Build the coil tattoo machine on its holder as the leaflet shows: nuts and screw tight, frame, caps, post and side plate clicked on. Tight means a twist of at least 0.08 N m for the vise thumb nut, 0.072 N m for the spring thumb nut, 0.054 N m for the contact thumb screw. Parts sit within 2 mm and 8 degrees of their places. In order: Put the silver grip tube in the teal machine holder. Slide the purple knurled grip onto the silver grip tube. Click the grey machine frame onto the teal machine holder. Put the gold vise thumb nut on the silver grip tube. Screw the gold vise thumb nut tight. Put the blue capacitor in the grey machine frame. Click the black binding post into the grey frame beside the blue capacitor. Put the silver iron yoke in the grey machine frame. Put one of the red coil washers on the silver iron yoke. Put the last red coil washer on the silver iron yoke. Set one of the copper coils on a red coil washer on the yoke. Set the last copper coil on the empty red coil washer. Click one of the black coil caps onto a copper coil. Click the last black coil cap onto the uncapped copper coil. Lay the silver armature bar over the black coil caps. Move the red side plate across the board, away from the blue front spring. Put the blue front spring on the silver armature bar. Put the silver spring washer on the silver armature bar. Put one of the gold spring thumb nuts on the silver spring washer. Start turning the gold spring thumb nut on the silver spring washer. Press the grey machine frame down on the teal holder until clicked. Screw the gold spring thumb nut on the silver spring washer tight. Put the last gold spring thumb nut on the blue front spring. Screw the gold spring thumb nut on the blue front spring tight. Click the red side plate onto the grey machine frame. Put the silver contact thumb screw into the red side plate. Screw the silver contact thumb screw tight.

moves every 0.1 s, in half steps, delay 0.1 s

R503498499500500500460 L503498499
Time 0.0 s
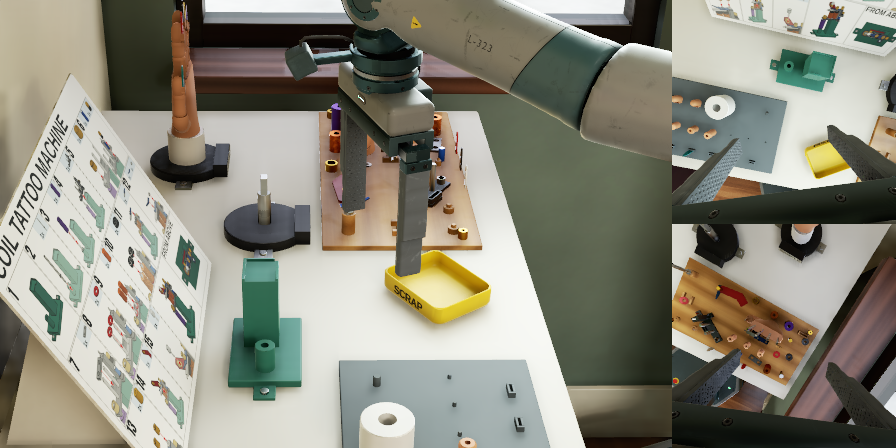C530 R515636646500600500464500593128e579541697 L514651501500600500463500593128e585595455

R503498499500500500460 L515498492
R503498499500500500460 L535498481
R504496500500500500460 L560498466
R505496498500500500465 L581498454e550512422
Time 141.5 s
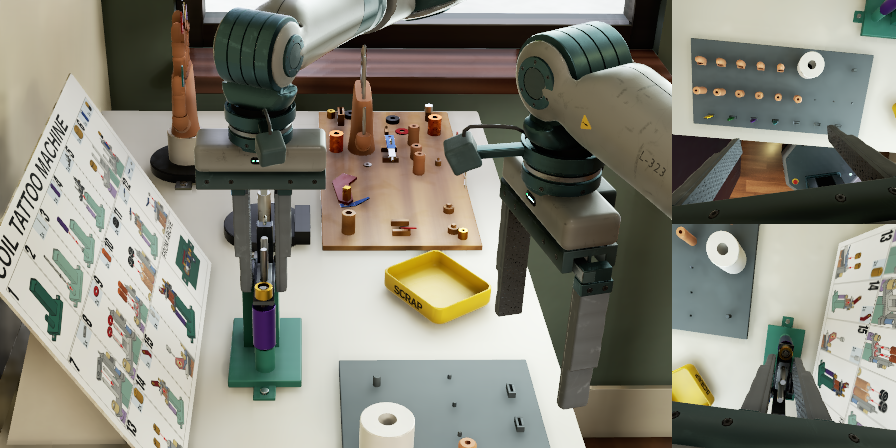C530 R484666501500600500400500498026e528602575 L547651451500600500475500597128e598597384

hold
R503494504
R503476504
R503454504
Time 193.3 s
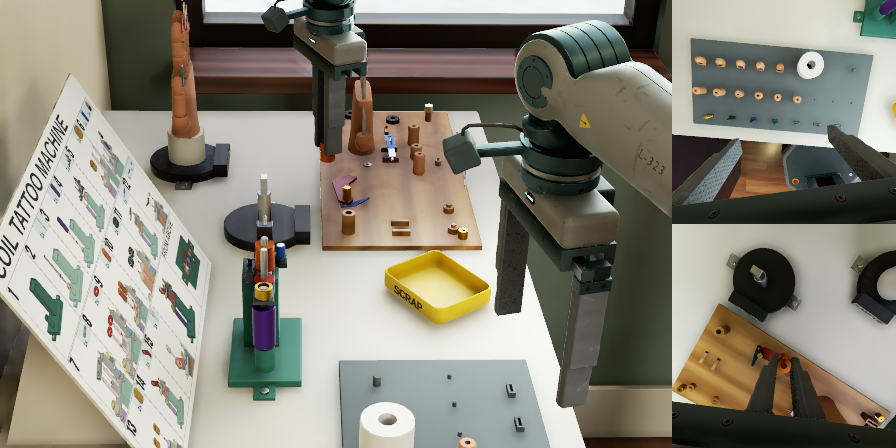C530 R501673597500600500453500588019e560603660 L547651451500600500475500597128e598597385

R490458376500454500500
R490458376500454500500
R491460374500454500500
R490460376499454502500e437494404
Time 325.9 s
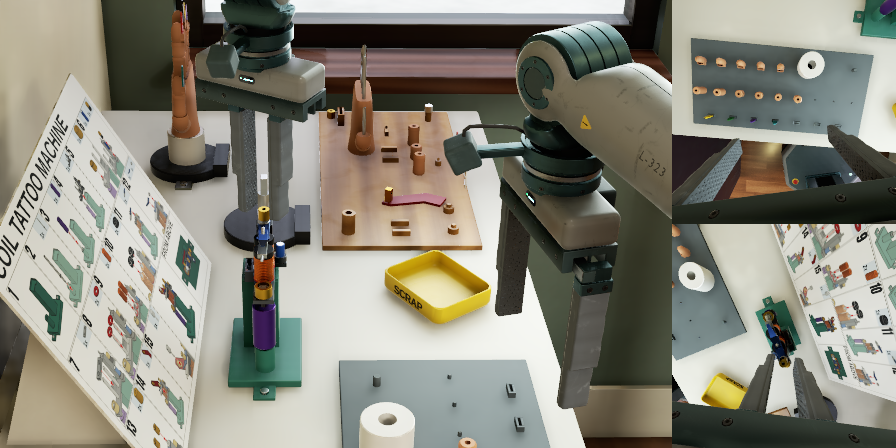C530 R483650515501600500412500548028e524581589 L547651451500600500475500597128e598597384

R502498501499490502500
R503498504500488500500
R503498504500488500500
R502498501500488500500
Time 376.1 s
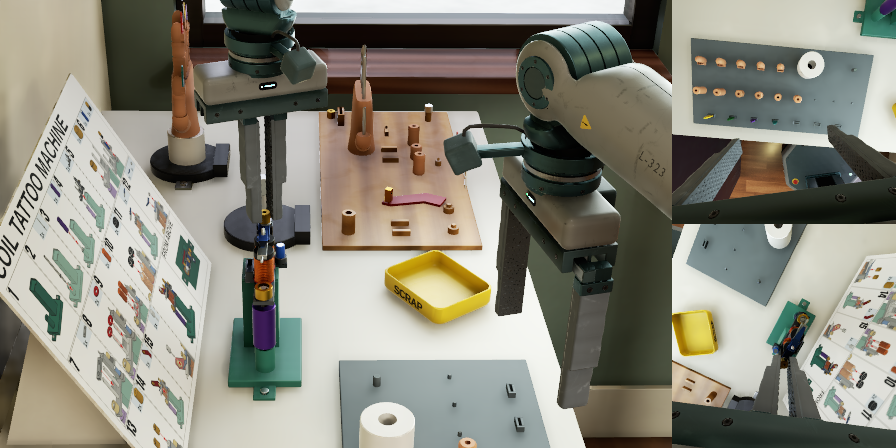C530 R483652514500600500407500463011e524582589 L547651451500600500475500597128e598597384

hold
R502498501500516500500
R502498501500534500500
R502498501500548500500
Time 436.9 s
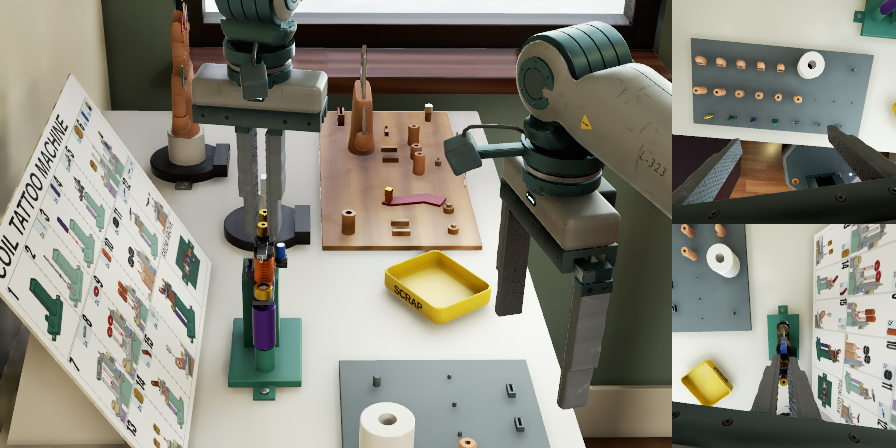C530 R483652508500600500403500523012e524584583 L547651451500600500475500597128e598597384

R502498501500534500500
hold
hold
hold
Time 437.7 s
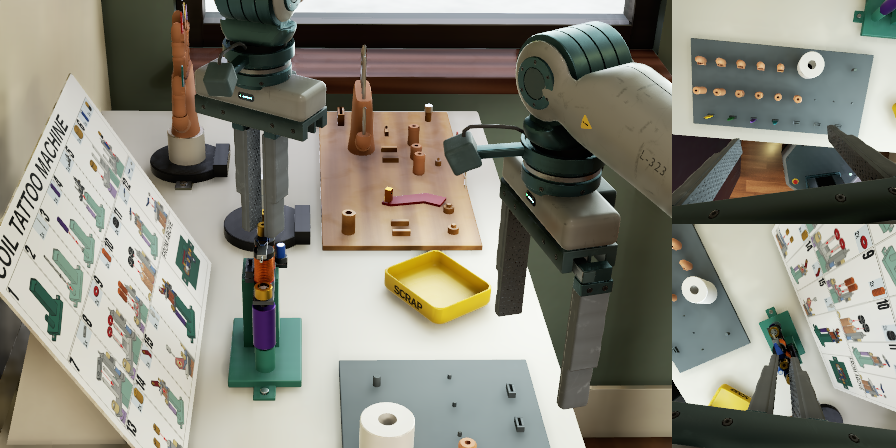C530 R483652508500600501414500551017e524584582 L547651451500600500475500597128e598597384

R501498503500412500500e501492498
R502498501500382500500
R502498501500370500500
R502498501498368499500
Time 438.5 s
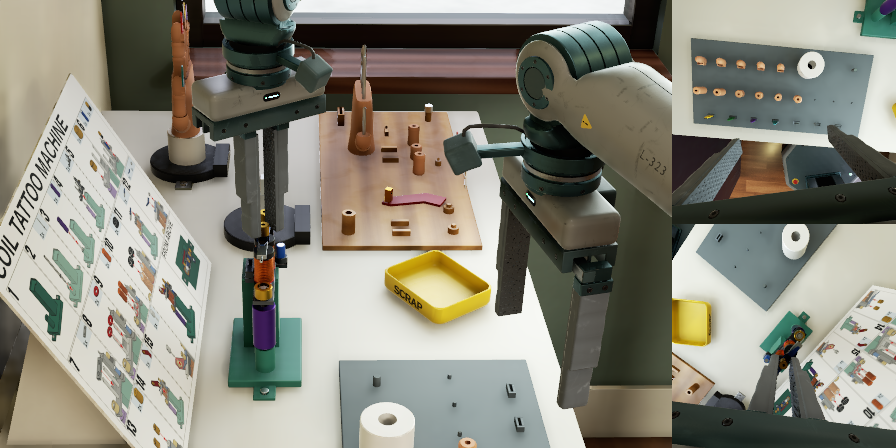C530 R483652508500600500419500442017e524582583 L547650451500600500475500597128e598596384

hold
R502498501
R502498501500502500483
hold
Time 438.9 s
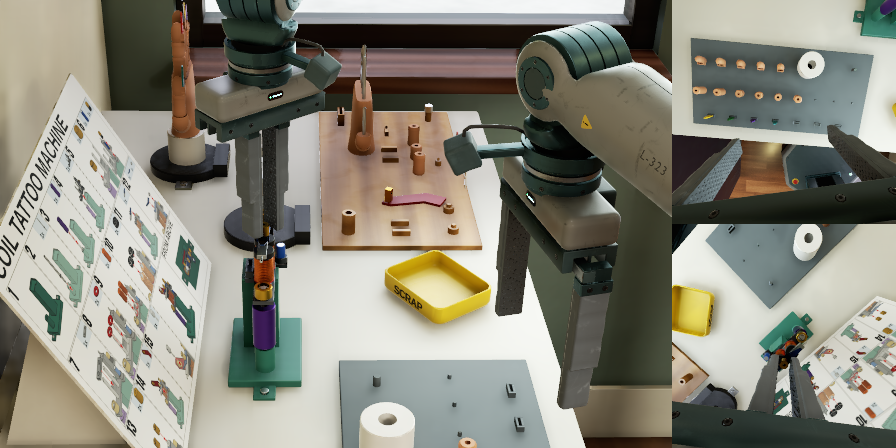C530 R483652508500600500423500437017e524582583 L547651451500600500475500597128e598596384

hold
hold
R502498501500502500500
R502498501500516500500
R502498501500532500500
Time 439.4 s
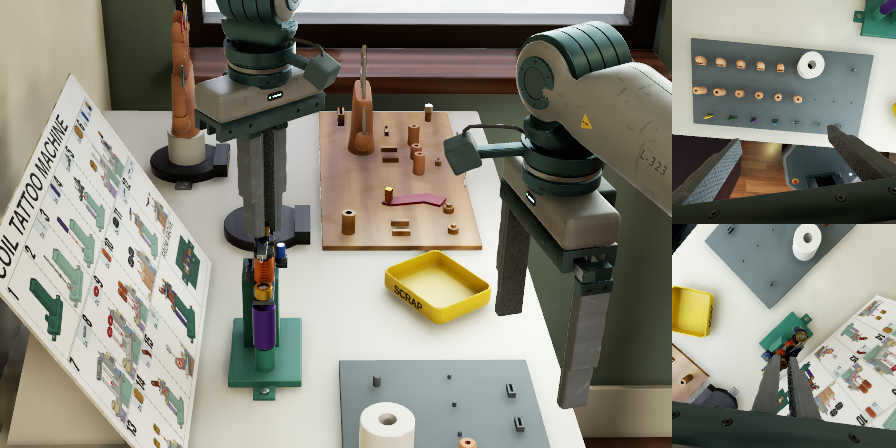C530 R483652508500600500422500437012e524582583 L547651451500600500475500597128e598596384

R502498501500542500500
R502498501500546500500
R502498501500548500500
R502498501500546500500e500500491
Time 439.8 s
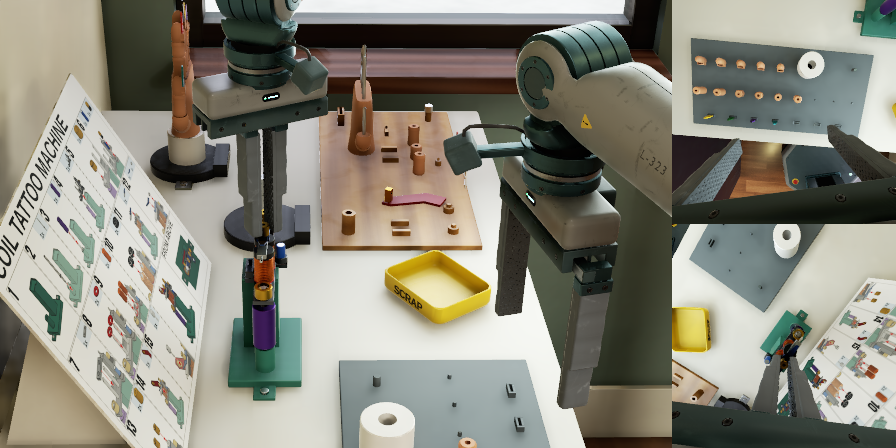C530 R483652508500600500410500456012e524583583 L547651451500600500475500597128e598596384

R502498501500538500500
R502498501500488500500
hold
hold
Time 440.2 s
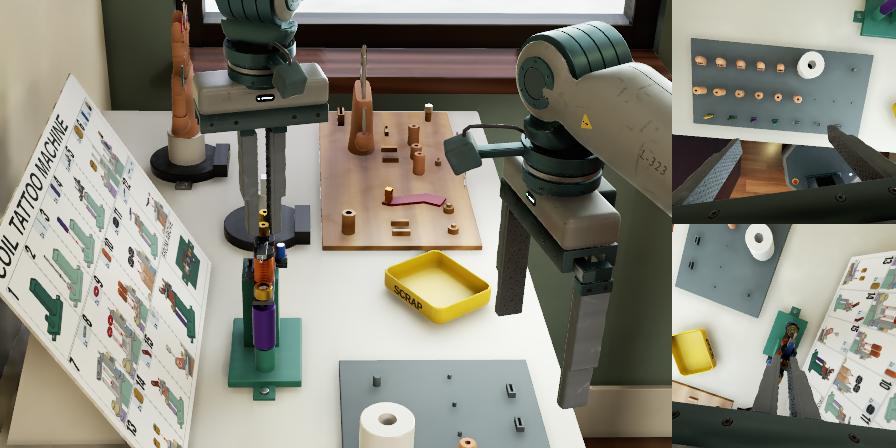C530 R483652508500600500404500473012e524583583 L547651451500600500475500597128e598596384

hold
hold
R502498501500518500500
R502498501500536500500
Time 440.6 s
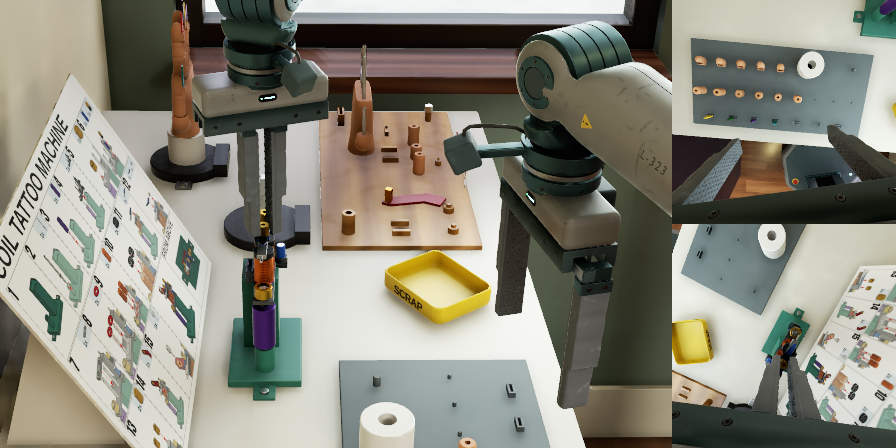C530 R483652508500600500406500465012e524583583 L547651451500600500475500597128e598596384

R502498501499548502500
R502498501499548502500
R502498501500542500500
R502498501500532500500
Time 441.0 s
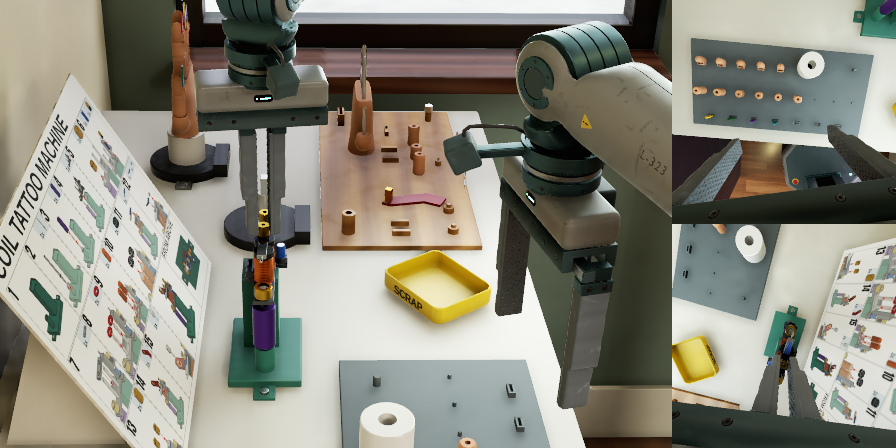C530 R483652508499600500401499488012e524583583 L547651451500600500475500597128e598596384

hold
hold
R503498504
hold
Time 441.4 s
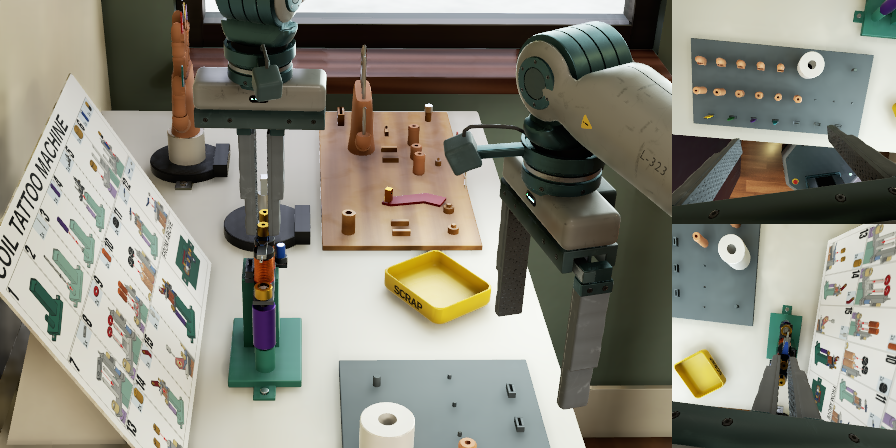C530 R483652508500600501400500502012e524584582 L547651451500600500475500597128e598596384

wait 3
R503498504500512500500
R503498504500520500500
R503498504500528500500
R503498504500526500500
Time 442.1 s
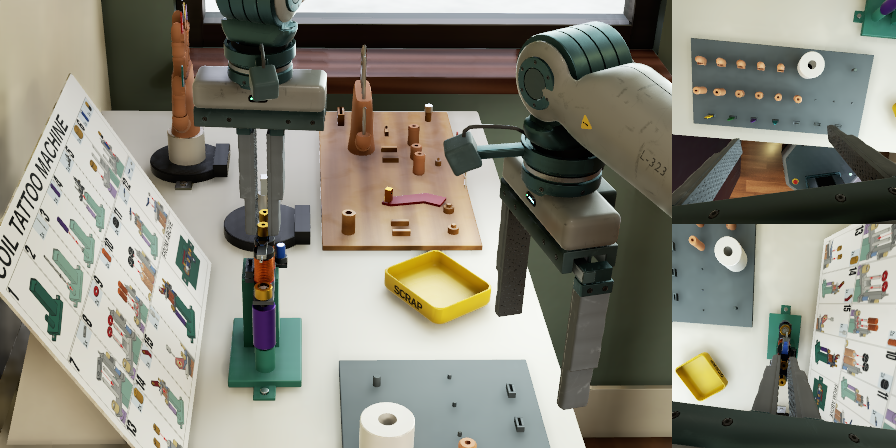C530 R483652508500600501400500507012e524584583 L547651451500600500475500597128e598596384

R502498501500518500500
hold
R502498501
hold
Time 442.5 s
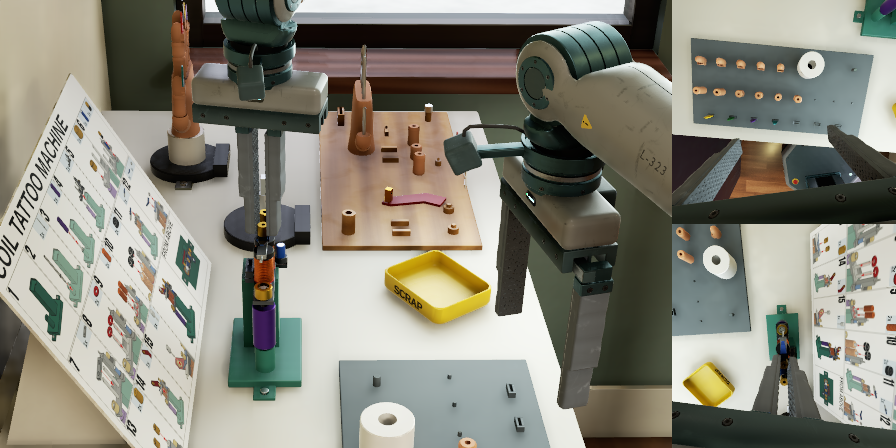C530 R483652508500600501402500519011e524584582 L547651451500600500475500597128e598596384

hold
R502498501499510502500
R502498501499520502500
R502498501500528500500
R503498504498528499500
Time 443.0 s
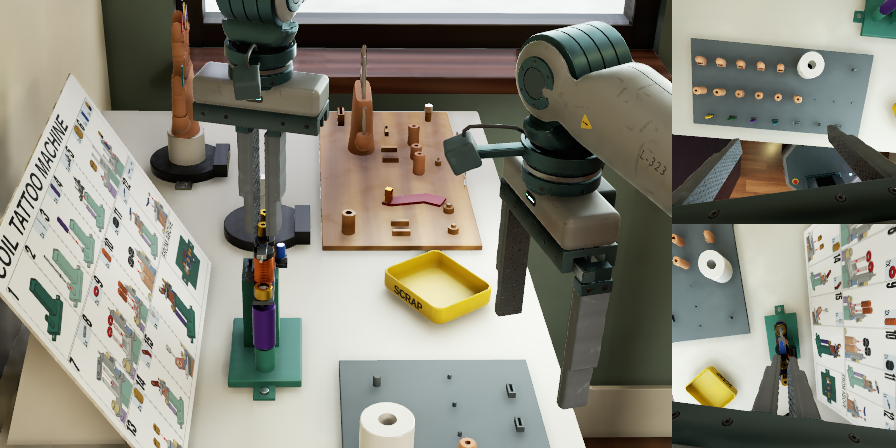C530 R483652508499600501404499526011e524584583 L547651451500600500475500597128e598596384

hold
hold
R504498502500504500500
hold
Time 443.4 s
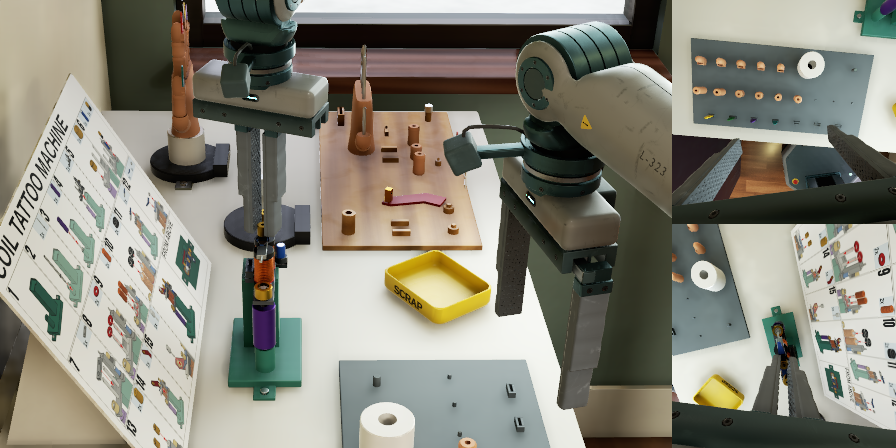C530 R483652508500600500407500536011e524585583 L547651451500600500475500597128e598596384

hold
R504498502500500500510
hold
hold
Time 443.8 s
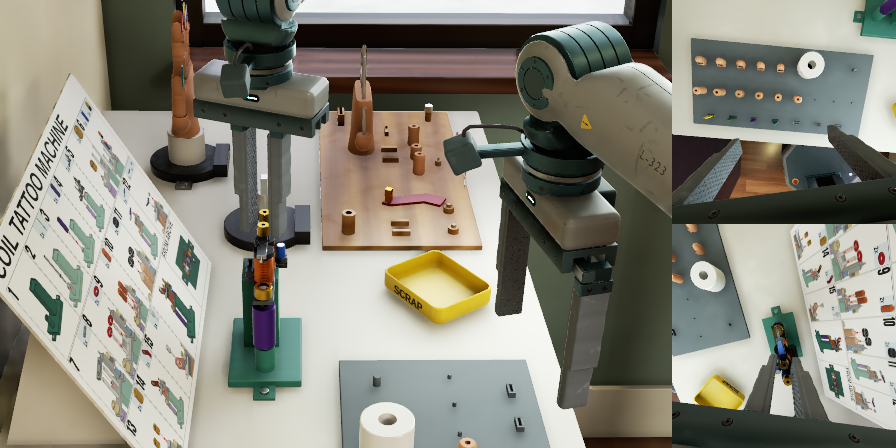C530 R483652508500600500407500536021e524585583 L547651451500600500475500597128e598596384

R501498503
R501494503
R504478511
R509460519
R517458539e498478537
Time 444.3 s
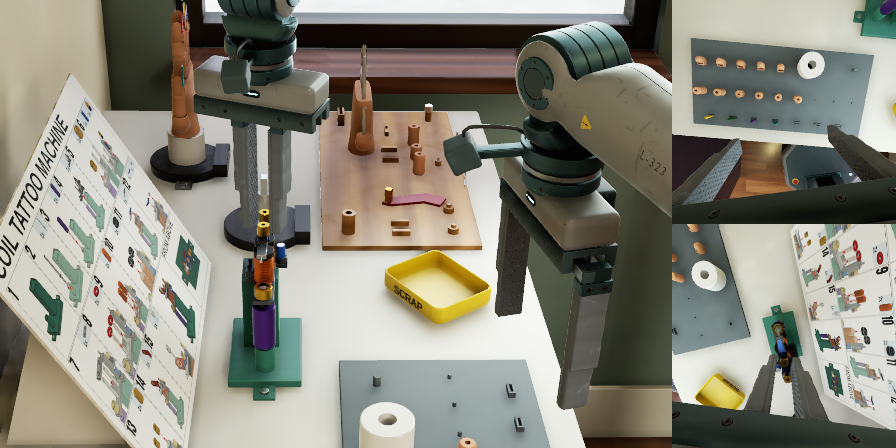C530 R484650509500600500407500536021e524585583 L547651451500600500475500597128e598596384

R526468557e501480560
R531488574e505496575
R536504583e509510584
R541520597e515516595
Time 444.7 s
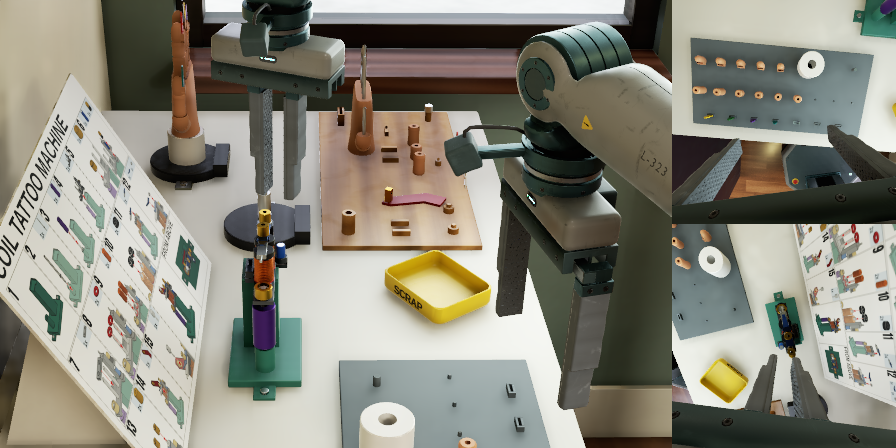C530 R488646518499600500407499536021e524581594 L547651451500600500475500597128e598596384

R548530609501500498509
R551534617
R553534618
R554536616
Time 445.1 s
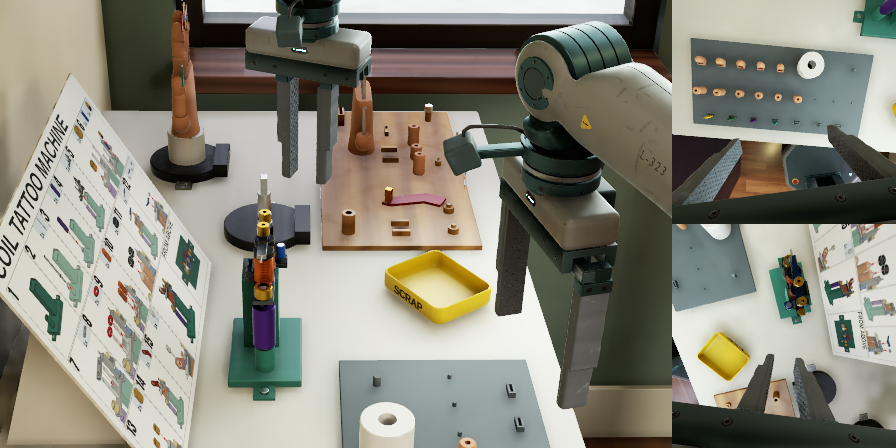C530 R496651537499600500407499536030e528584613 L547651451500600500475500597128e598596384

R551534608
R542528588
R531518565
R519510535
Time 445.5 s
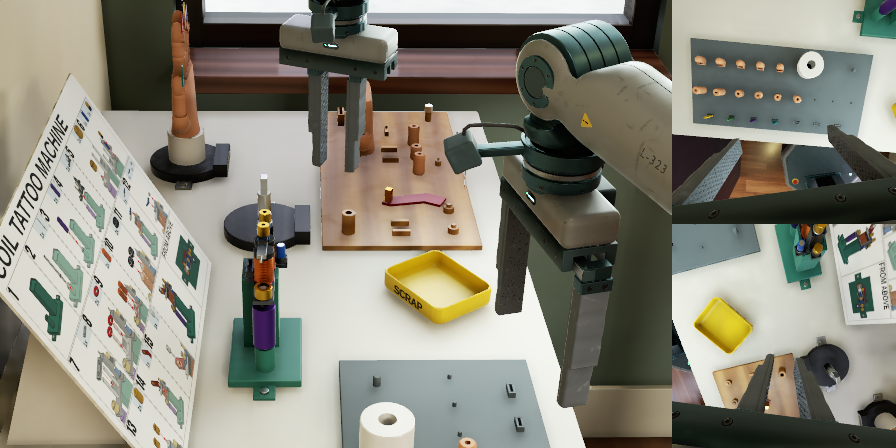C530 R504657556499600500407499536030e536588633 L547650451500600500475500597128e598596384

hold
hold
R502498501
hold
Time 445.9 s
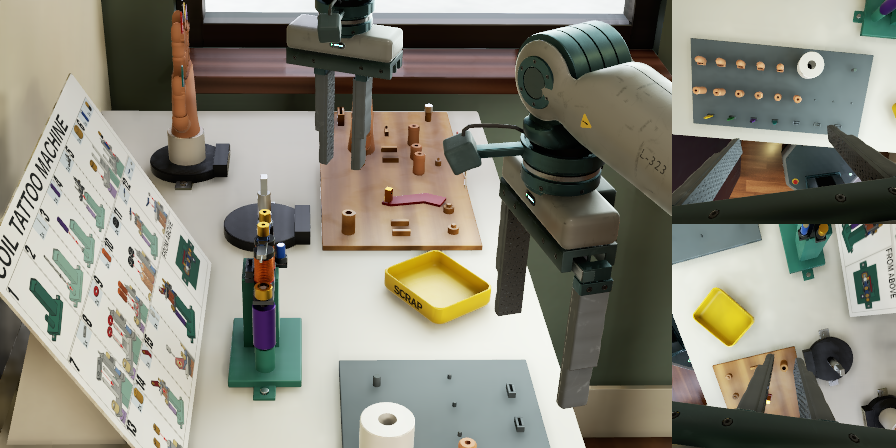C530 R505658558500600500407500536030e539588637 L547651451500600500475500597128e598596385

hold
L502496501
R502496501e496502498 Le495506502
Re496508498 Le495512502
Re496516498 Le493518501
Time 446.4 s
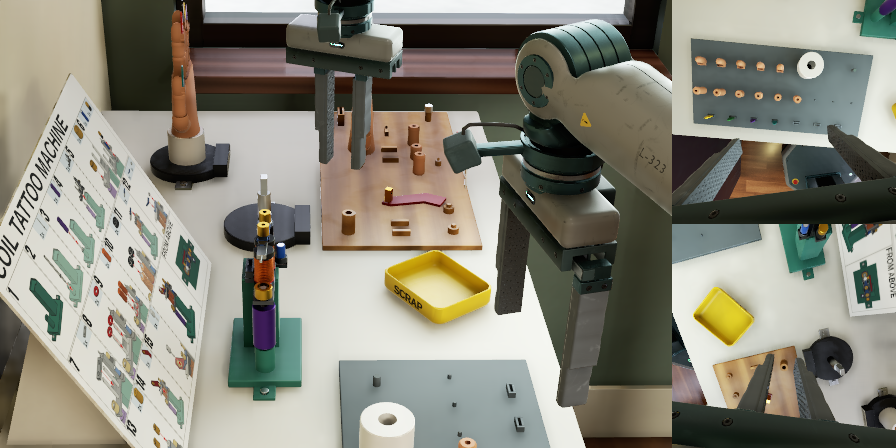C530 R505658559500600500407500536030e539588637 L547650451500600500475500597128e598596384

Re496520498 Le491518500
Re495524497 Le490520502
Re495524496 Le490522502
Re495524496 Le490522502
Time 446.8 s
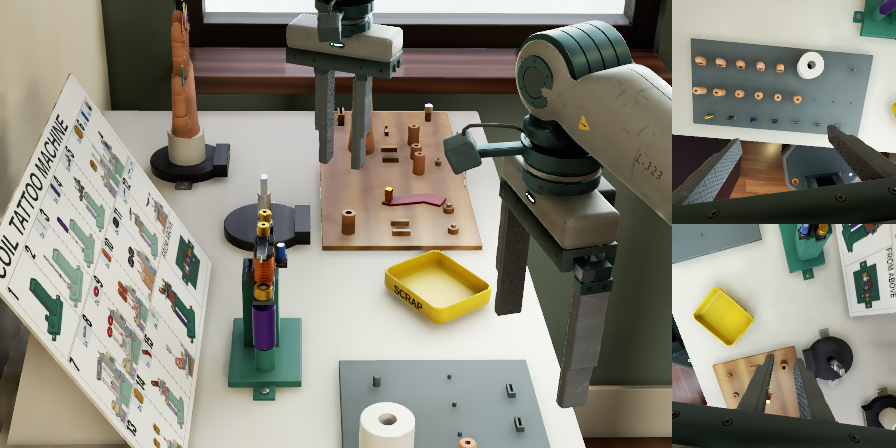C530 R505658559500600500407500536030e538591637 L547650451500600500475500597128e597600384

Re495524496 Le492520503
R503500499e497520496 L503500499e492518503
R503500499e497516496 Le495514502
hold
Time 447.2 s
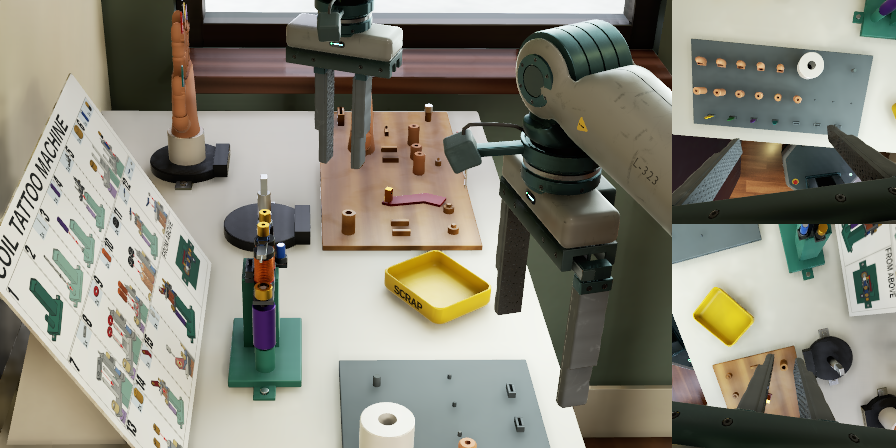C530 R505658559500600500407500536030e538595637 L547650451500600500475500597128e596603384

hold
hold
hold
R506508511494486499500
R510518525488470497500
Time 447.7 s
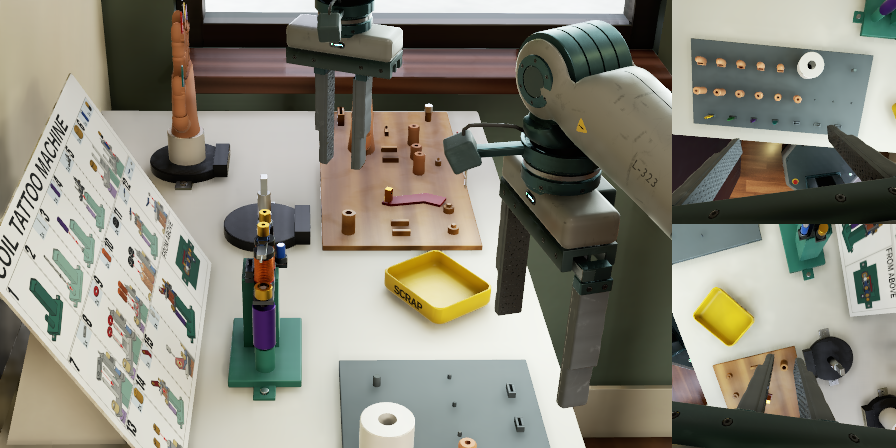C530 R505658559500600500407500536030e538596637 L547650451500600500475500597128e595604385

R518530542481450493500
R522538552476436491500
R526542558472426489500
R526544563469422490491
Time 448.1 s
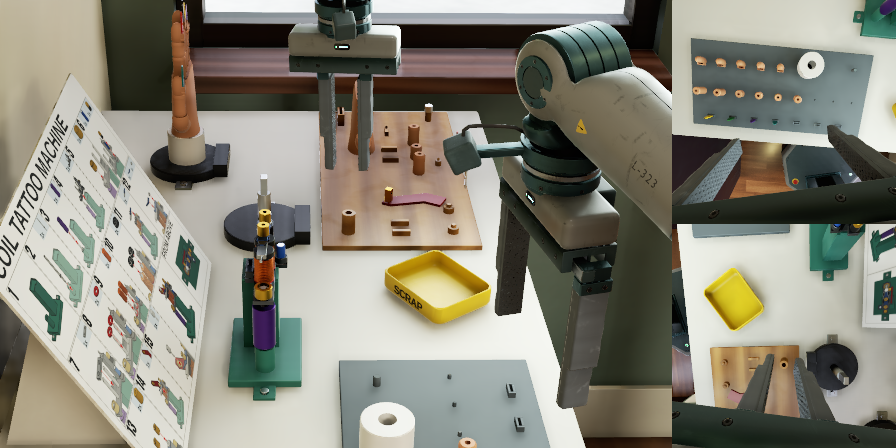C530 R507663565505599491401506511030e544599646 L547650451500600500475500597128e595604385

R528544564469420490500
R528544564469420490500
R528544564470420488500
R528544566470420488500
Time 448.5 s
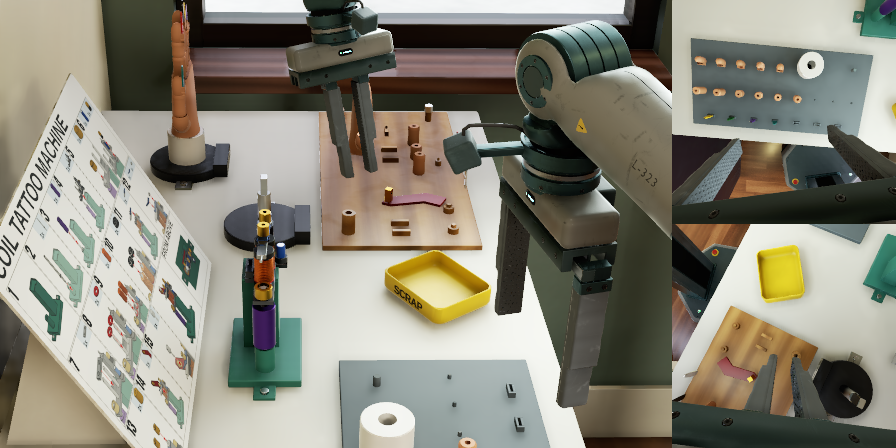C530 R512671576519596478408510461021e553604656 L547650451500600500475500597128e595604385

R527542566471424491500e512520508
R527538561473428492500e507516503
R523530550479442492500
R517522539485456495500
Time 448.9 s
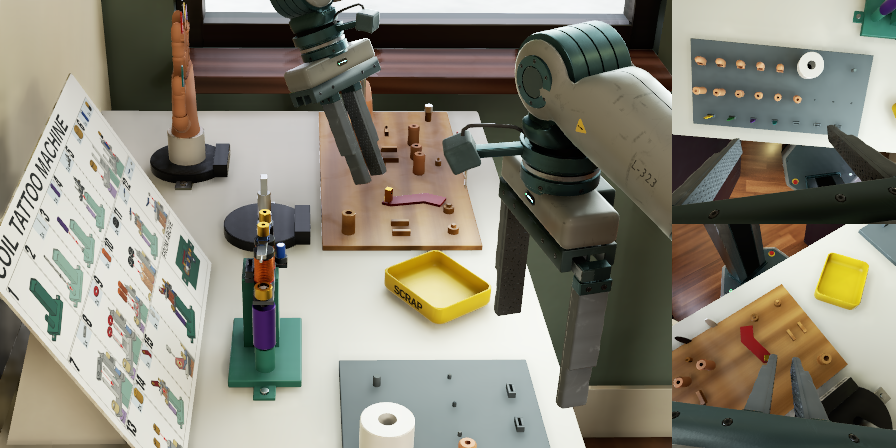C530 R516679588537589475437504423021e556608659 L547651451500600500475500597128e595604385

R510512520490474498500
R507504510
hold
R503498499
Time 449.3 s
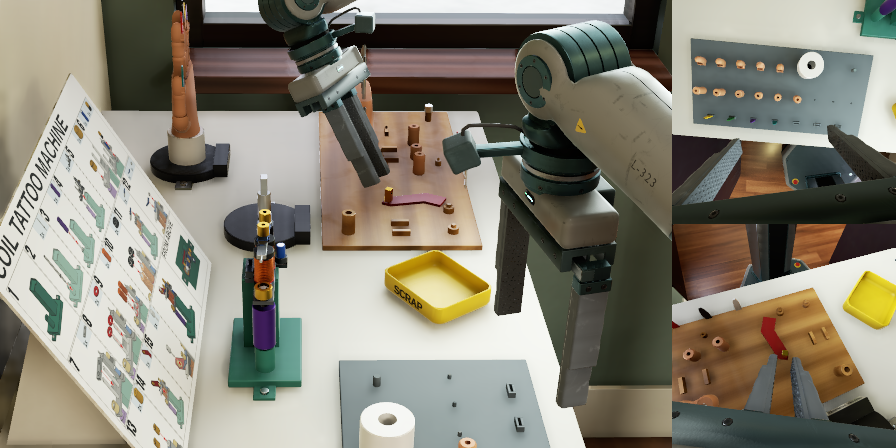C530 R518682593544586476454499411021e556610659 L547650451500600500475500597128e595604385

hold
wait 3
R502498496
hold
hold
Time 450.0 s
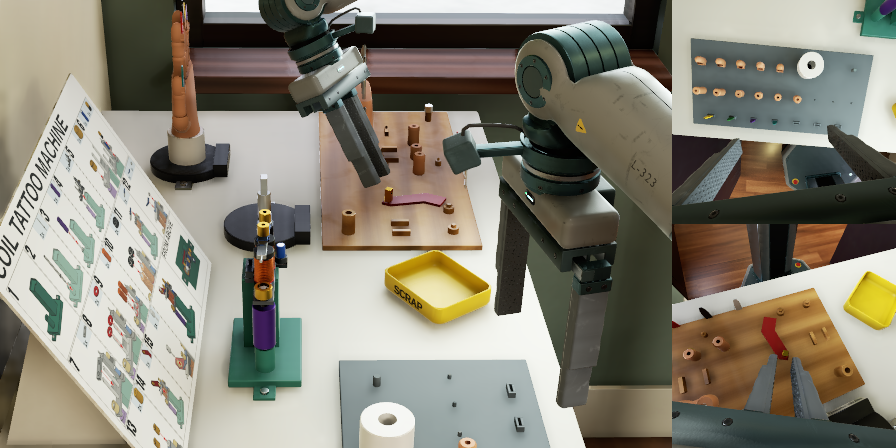C530 R518682593544587476454499411021e556610659 L547650451500600500475500597128e595604385

hold
R506506496500498500500
R509514495500496500500
R511518494
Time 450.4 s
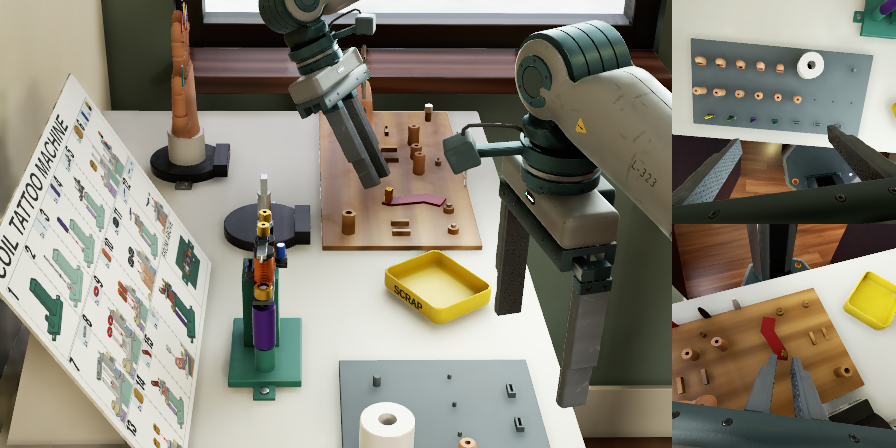C530 R519683592544586477454499411021e556610659 L547650451500600500475500597128e595604385

R511516494
R511514496
R511512496
R509512495
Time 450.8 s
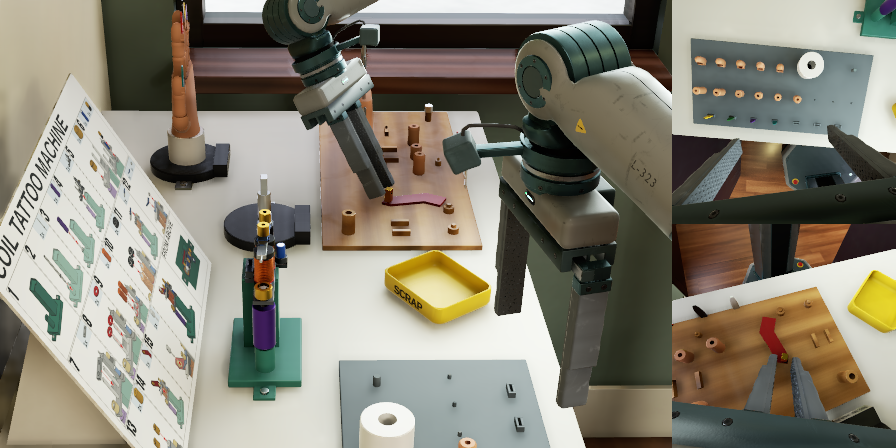C530 R520686591545586477455499410021e556611658 L547650451500600500475500597128e595604385

R509510495
R506506496
hold
hold
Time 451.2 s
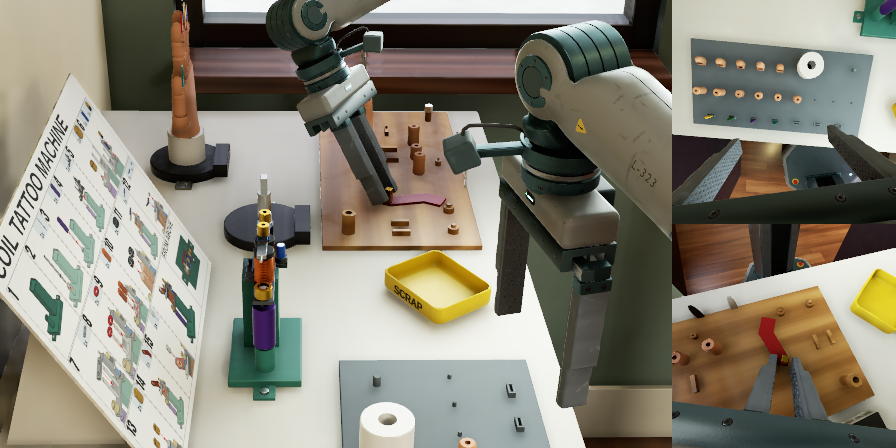C530 R521688591545586477455499410021e557612658 L547651451500600500475500597128e595604385

R503498499502500501497
R503498499502500501496
R503498499500500500497
hold
